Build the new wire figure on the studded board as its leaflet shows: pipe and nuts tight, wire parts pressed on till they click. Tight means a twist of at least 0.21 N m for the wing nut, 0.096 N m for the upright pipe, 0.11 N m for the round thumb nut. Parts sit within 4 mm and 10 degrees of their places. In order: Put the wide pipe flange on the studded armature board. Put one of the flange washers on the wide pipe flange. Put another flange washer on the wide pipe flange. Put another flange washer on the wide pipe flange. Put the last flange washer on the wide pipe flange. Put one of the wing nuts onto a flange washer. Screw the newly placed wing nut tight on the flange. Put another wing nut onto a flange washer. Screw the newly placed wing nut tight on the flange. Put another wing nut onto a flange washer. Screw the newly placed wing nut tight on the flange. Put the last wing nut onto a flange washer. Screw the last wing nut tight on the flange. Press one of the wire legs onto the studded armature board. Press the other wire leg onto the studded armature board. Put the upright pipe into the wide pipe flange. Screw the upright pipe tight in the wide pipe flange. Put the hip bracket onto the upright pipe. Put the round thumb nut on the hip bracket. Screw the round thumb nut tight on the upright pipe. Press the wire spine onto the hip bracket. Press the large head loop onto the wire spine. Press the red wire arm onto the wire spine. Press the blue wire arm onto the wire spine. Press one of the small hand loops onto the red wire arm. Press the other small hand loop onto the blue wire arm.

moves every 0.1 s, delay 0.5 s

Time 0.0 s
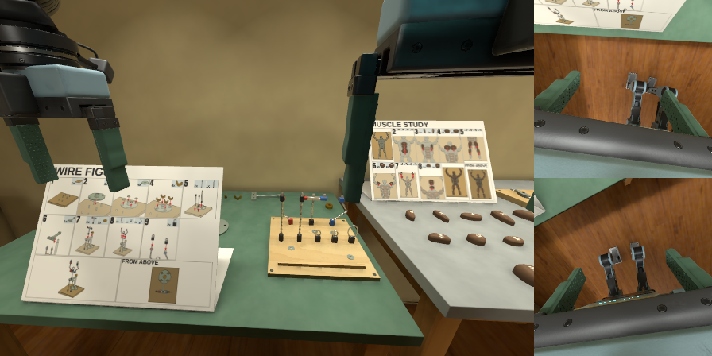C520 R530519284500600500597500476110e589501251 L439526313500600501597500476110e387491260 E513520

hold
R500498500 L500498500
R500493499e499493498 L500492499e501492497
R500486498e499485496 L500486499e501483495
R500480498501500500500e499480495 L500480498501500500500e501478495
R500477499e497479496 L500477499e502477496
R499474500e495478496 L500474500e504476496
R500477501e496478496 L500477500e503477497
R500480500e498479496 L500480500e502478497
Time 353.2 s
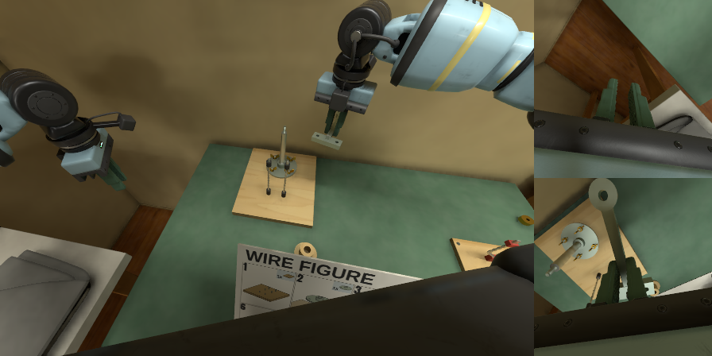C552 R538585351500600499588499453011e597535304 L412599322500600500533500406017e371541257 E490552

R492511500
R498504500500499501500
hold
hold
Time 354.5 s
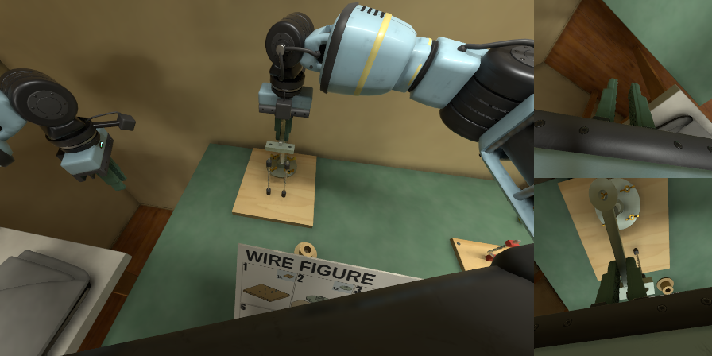C552 R509590351500600500598500481011e575537311 L412598322500600500533500406017e371541257 E490552

R499502496
R500502499
R500502500
R500503500
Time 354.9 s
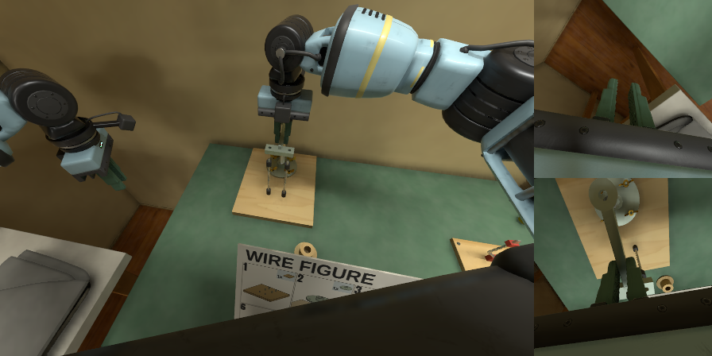C552 R509590349500600500598500481011e576537311 L412598322500600500533500406017e371541257 E490552

R500504500
R500505500
R500505500
R500505500e498498501
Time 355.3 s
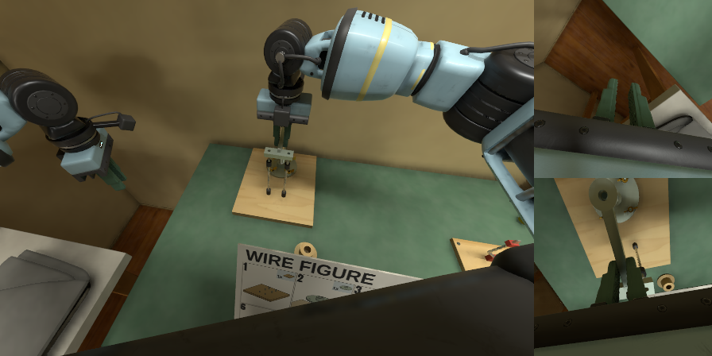C552 R509591347500600500598500480011e576538311 L412598322500600500533500406017e371541257 E490552

R500505500
R500505500
R500505500
R501505500
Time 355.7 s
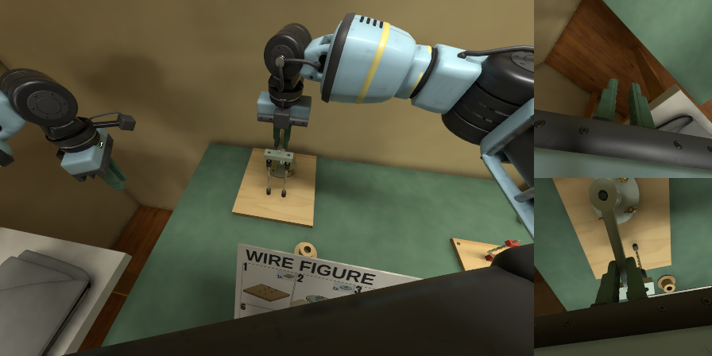C552 R509593347500600500598500480011e576539311 L412598322500600500533500406017e371541257 E490552

R500504500
R500503500
R500503500
R500503500
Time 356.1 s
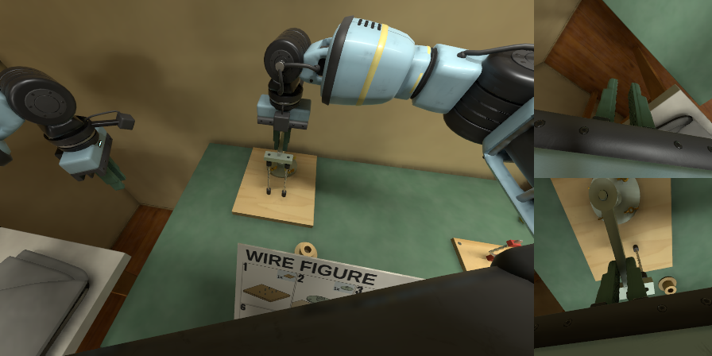C552 R509594347500600500598500480011e576538311 L412598322500600500533500406017e371540257 E490552

hold
R500500500
hold
hold
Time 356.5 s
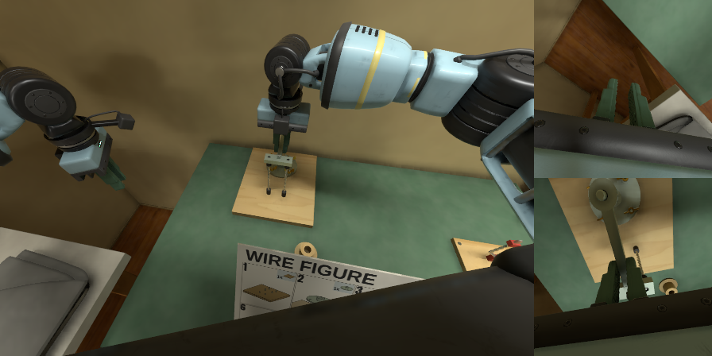C552 R509596347500600500598500480011e576539311 L412598322500600500533500406017e371540257 E490552

hold
hold
hold
R500500500500500500513
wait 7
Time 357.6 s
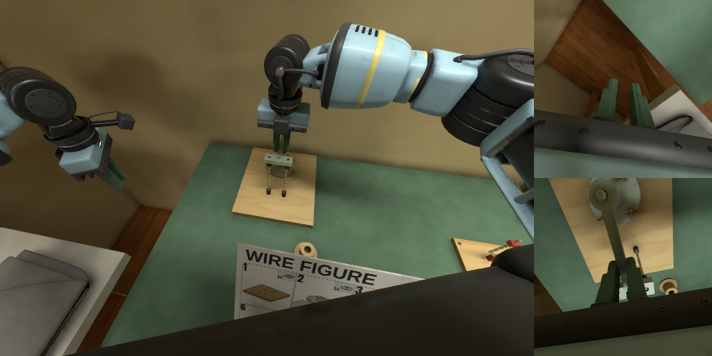C552 R509596347500600500598500480011e576539311 L412598322500600500533500406017e371540257 E490552

R500497500
R500490500
R505482500
R512476498500501499500
R524475496500503499500
R537478494500504499500
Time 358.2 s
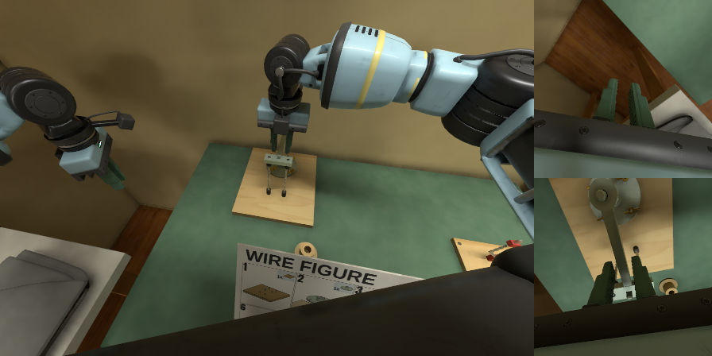C552 R509596347500600500598500480024e576539311 L412598322500600500533500406017e371540257 E490552

R547484492501504499503
R551489492501505498500
R552494492501506498500
R552496492501506498500e541498479
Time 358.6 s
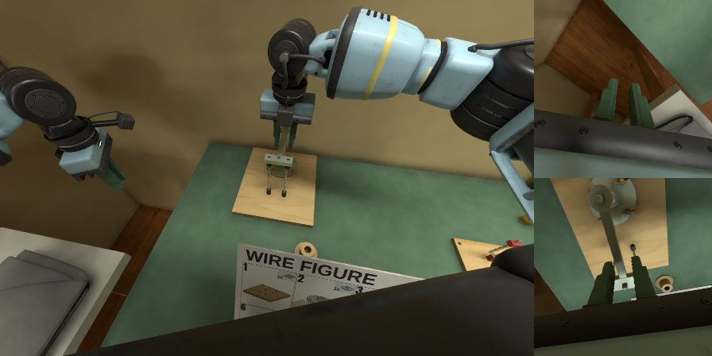C552 R511589347500600500598500480024e579536310 L412598322500600500533500406017e371540257 E490552

R552498492501506498500e539499476
R552500492501507498500e537501475
R552502491501506498504e536505473
R552501492501506499500e533503471
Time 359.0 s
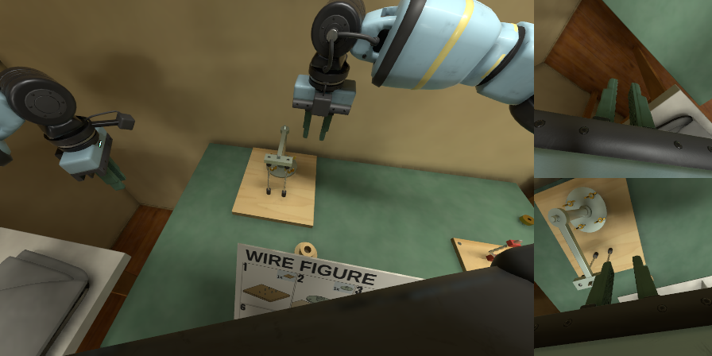C552 R530582343502600502596498473027e595533305 L412598322500600500533500406017e371540257 E490552

R552504491501506498500
R552504491501506498500
R551504492502506498500
R552507492502506498500
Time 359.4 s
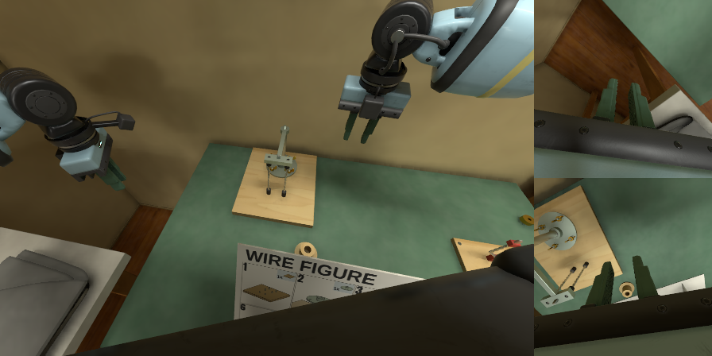C552 R553581339505600503593497464027e613533294 L412598322500600500533500406017e371540257 E490552

R552507492501506499504
R551507492501506499500
R552509492502507498500
R552510492502507498500
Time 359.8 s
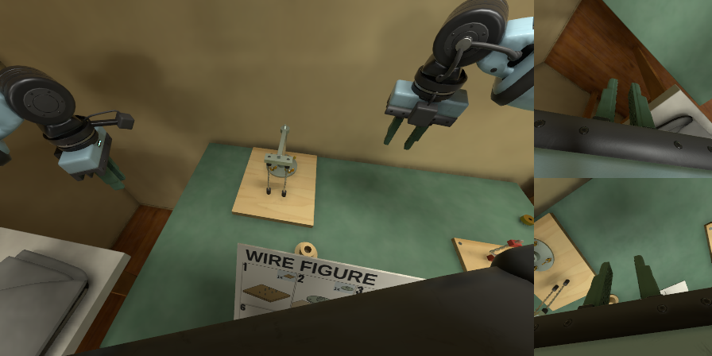C552 R576581335507600505589496455031e628535280 L412597322500600500533500406017e371540257 E490552

R551510492502506498500
R551511491502506498500
R550512492502506499504
R550513492502506499500
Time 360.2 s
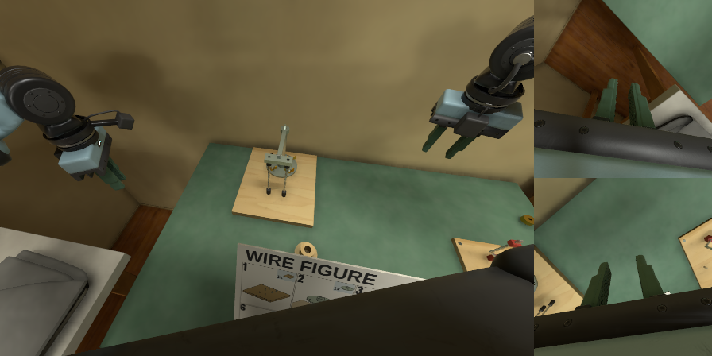C552 R599584331510599507585495447035e637540265 L412597322500600500533500406017e371540257 E490552

R550514492502506499504
R550515492502506498500
R549516492502506498500
R548518492502506499500e502505487 Le501500500
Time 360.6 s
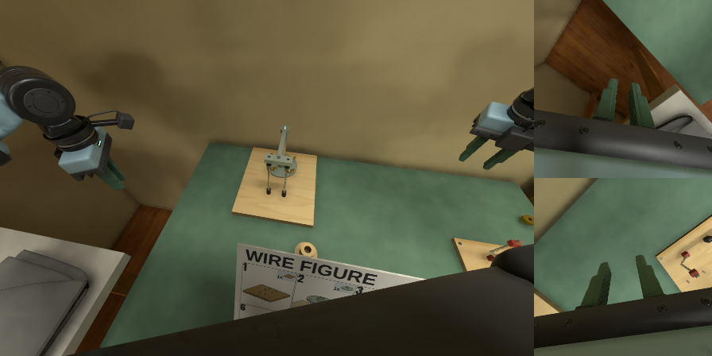C552 R622589328513599509579495439035e643543252 L412597322500600500533500406017e371540257 E490552

R548520492503506499503
R547521493503506499500
R546524492502506498500
R544526493502506498500
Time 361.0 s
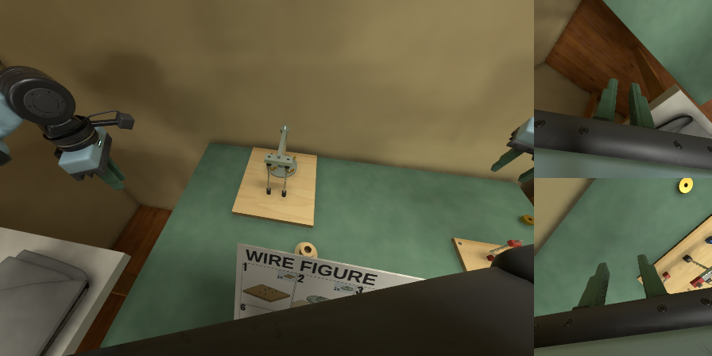C552 R645595324515598510573496432040e645544242 L412597322500600500533500406017e371540257 E490552

R542530494503506499500
R538534495503506499500
R532537496502505499503
R522538497502503499500
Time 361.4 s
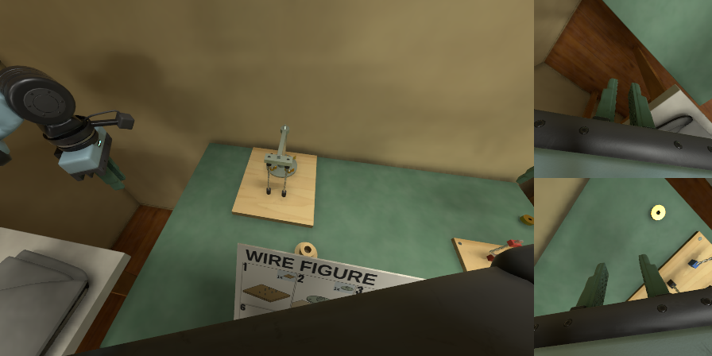C552 R666604320517598512566497425043e646546238 L412597322500600500533500406017e371540257 E490552

R513531499502502499500
R505521500
R501511500
hold
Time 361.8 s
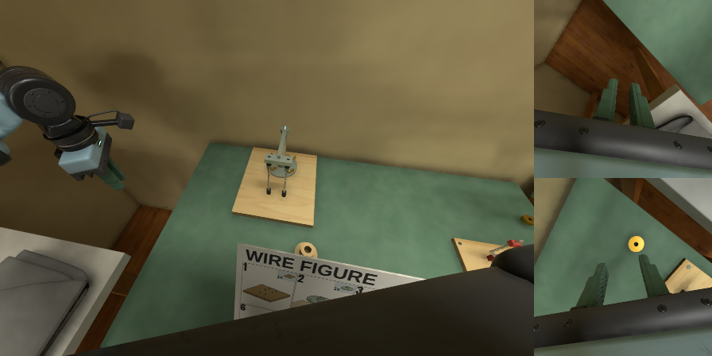C552 R685617317520597513559499419043e645546240 L412597322500600500533500406017e371540257 E490552

hold
R499500500
hold
R499501500
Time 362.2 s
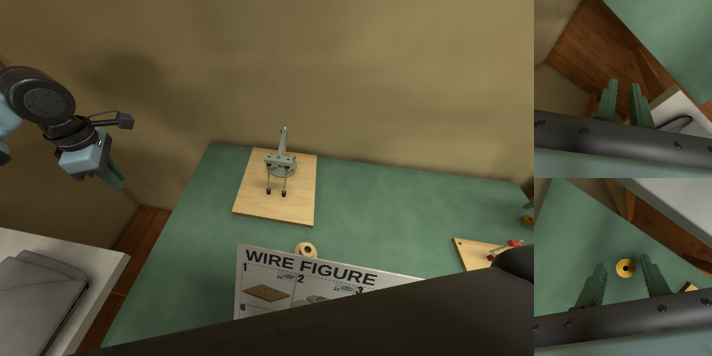C552 R692631316522597514556500417046e644547247 L412597322500600500533500406017e371540257 E490552

R498503499
R498505499
R499506499
R500506500
R500505500
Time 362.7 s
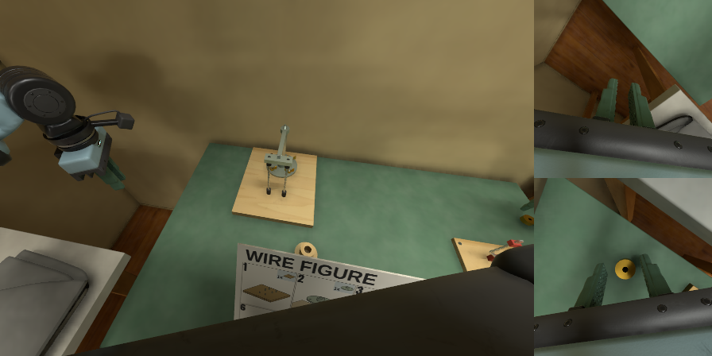C552 R691632316522597515556500417046e644547247 L412597322500600500533500406017e371540257 E490552

R500505500
R500505500
R500506500
R500506500
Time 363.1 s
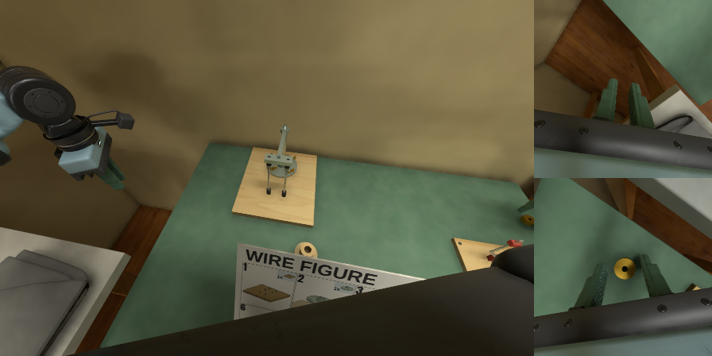C552 R691634315522597515556500417046e644548247 L412597322500600500533500406017e371540257 E490552

R500505500
R500504500
R500503500
R500500500
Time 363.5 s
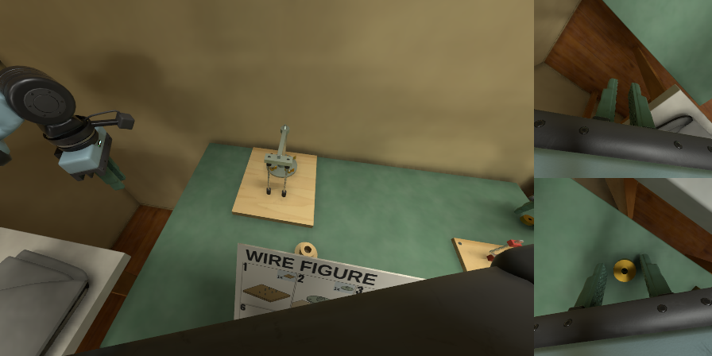C552 R691636315522597515556500417046e644548248 L412597322500600500533500406017e371540257 E490552

hold
hold
hold
hold
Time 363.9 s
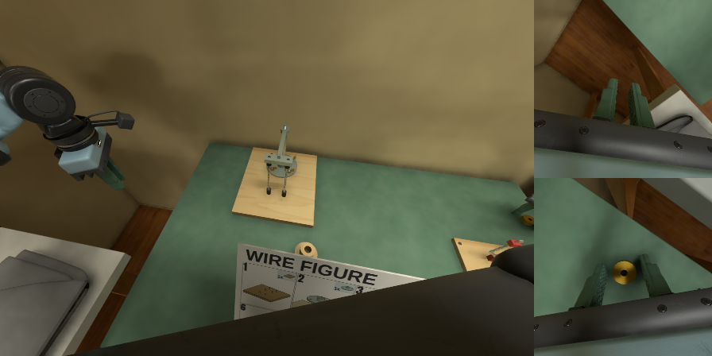C552 R691638315522596515556500417046e644549250 L412597322500600500533500406017e371540257 E490552

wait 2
R500499500500500500460
R500499500500500500460
R500500500500500500460
R500500500500500500470
hold
R500497501
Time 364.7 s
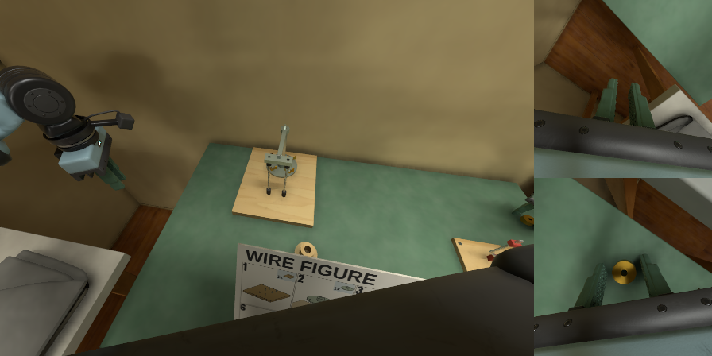C552 R691638315522597515556500417046e643548250 L412597322500600500533500406017e371540257 E490552

R499492500
R494482499500499500500
R488471498500498500500
R479464499499496501500
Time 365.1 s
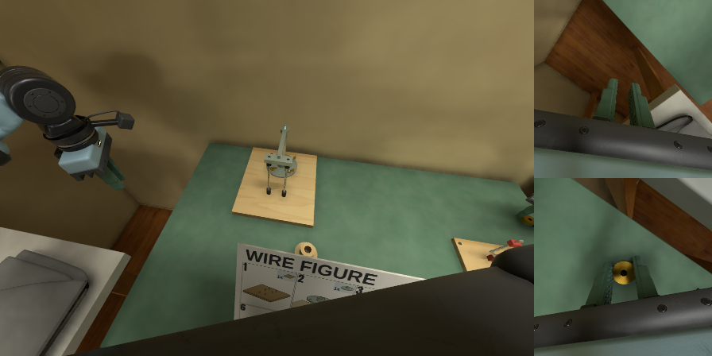C552 R691638315522597514556500417027e643548249 L412597322500600500533500406017e371540257 E490552

R471461502499494501500
R464462506499493501500
R460466509499492501500
R457470511499492501500
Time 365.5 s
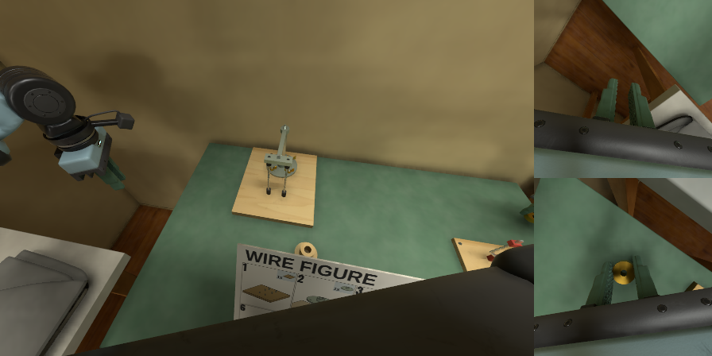C552 R689632315522597515557500418027e644547246 L412597322500600500533500406017e371540257 E490552

R456472511499492501500
R454474512499492501500
R454477513499492501500e500502509
R453479514499492501500e499502513
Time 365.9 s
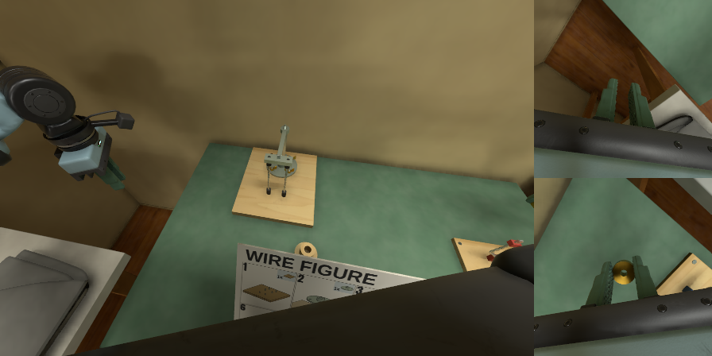C552 R676615317519597516564500424027e646545236 L412597322500600500533500406017e371540257 E490552

R452480515500492501500e498500516
R452481516500491500500e497499520
R452483515499491500500
R451484515500492501500
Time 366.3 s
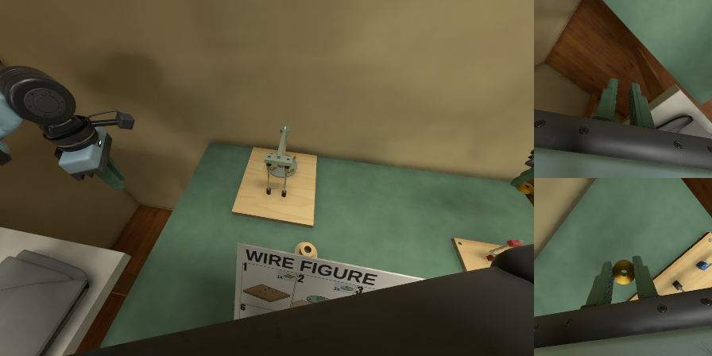C552 R656603322517597517573499432027e646543235 L412597322500600500533500406017e371540257 E490552

R451485516500492501500
R452485516500492501500
R451486516500492500500
R451487516500492500500e487495535
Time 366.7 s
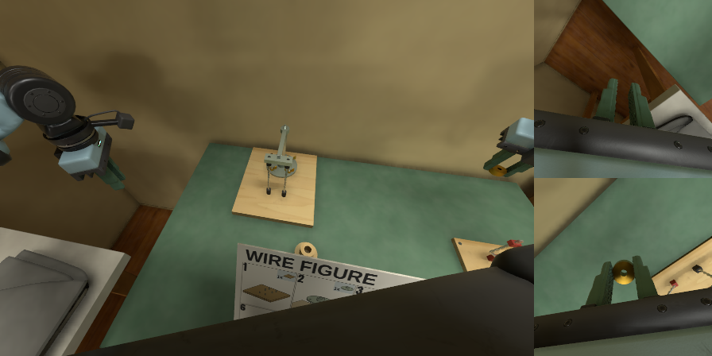C552 R635594329514597519581499442027e645544242 L412597322500600500533500406017e371540257 E490552

R451488517500492501500e485493534
R451489517500492501500e482494534
R451490517500492500500e479493536
R450490517501491500500
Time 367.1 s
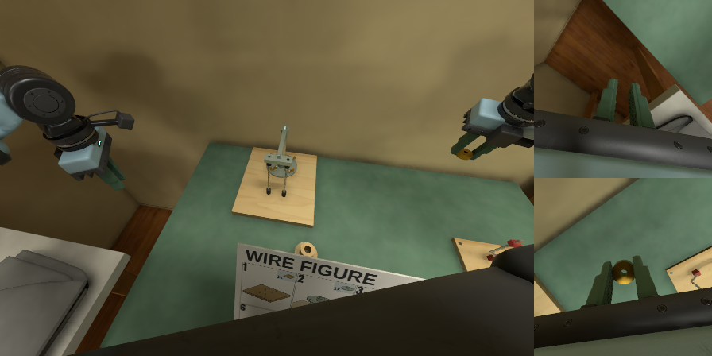C552 R614587336511597520588500452027e642543254 L412597322500600500533500406017e371540257 E490552

R451491517501492500500
R450493517500492500500
R450494517500492500500
R450494518501492501500
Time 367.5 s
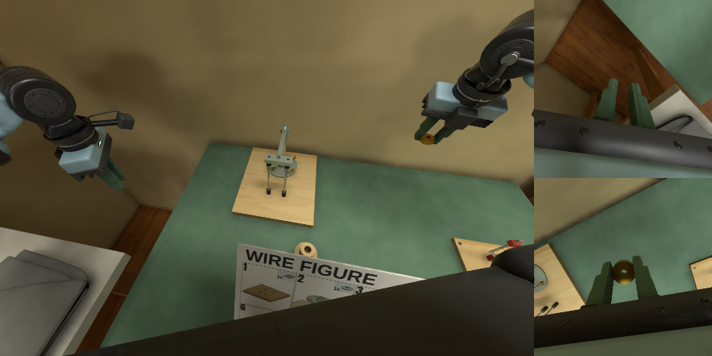C552 R592583343508597521593500464027e635541270 L412597322500600500533500406017e371540257 E490552

R450495518501492501500
R451497517501491500500
R450498518501491500500e461493524
R450499518501492500500
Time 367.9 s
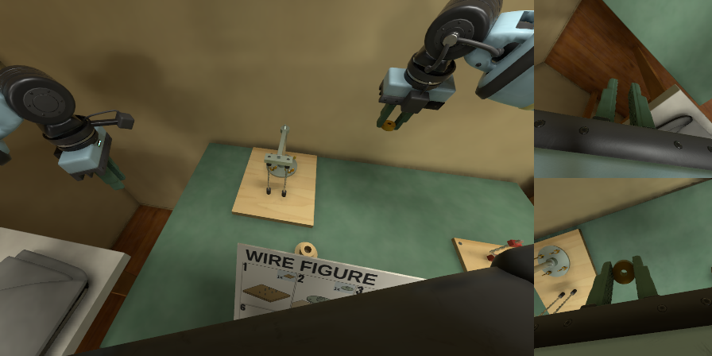C552 R570579351506597522597500476027e624538285 L412597322500600500533500406017e371540257 E490552

R450501518502492500500
R450506517502492500500
R452509517501493500500
R456515516501494500500
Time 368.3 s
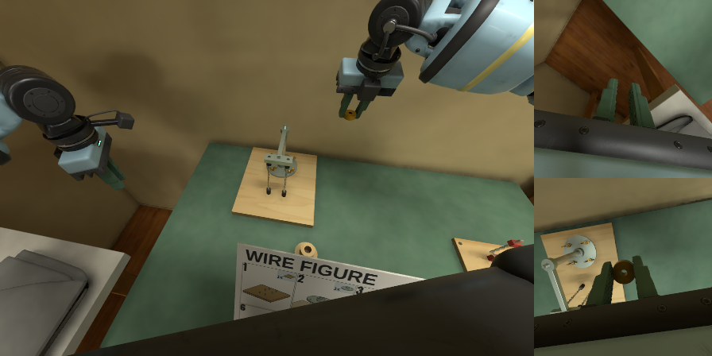C552 R548577359502597523599500488027e608537298 L412597322500600500533500406017e371540257 E490552

R464519514501495500500
R477519509501497500500
R490516504
R498509501501499501500
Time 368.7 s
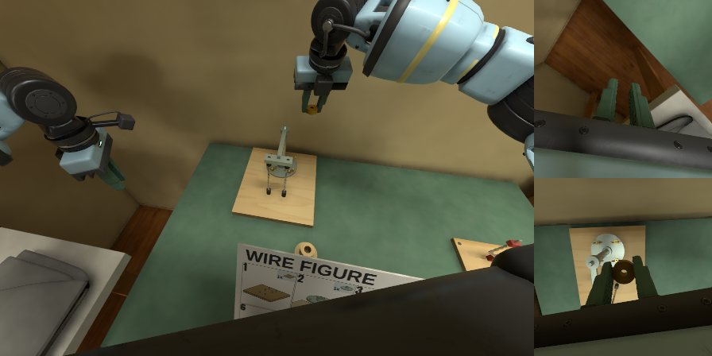C552 R526579367500597525600500500027e589536307 L412598322500600500533500406017e371540257 E490552

hold
R501500500500500500500
hold
hold
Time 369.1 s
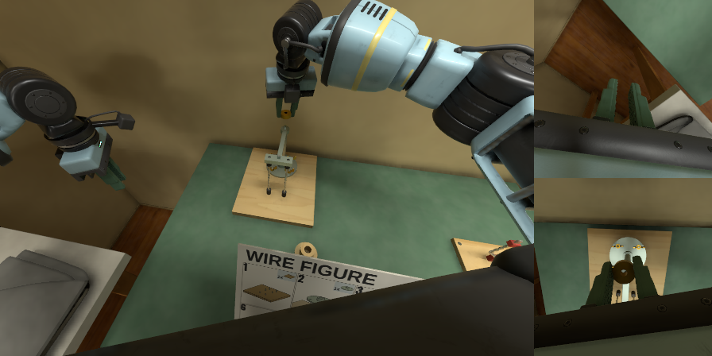C552 R512587372499597526600499506027e574539311 L412598322500600500533500406017e371540257 E490552

R500500498
R501500496
R501500494
R501500494
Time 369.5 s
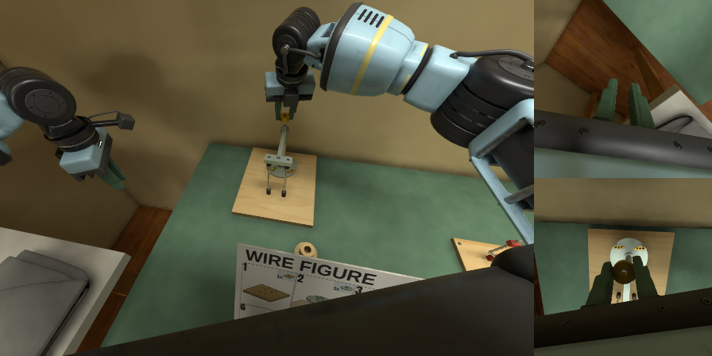C552 R512588373498597526600500507027e574540311 L412598322500600500533500406017e371540257 E490552

R501501494
R501501495
R500501496
R500502498
